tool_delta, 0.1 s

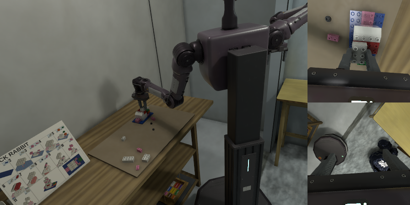R 766 565 1459, 0 100 0, 99 0 15, 110. L -198 764 1419, 0 100 0, -86 0 51, 30. Base. Camera 864, -7 46 89, 99 15 0

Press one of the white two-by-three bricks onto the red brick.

R500500500500500500500 L500500502500500500489 B500500500
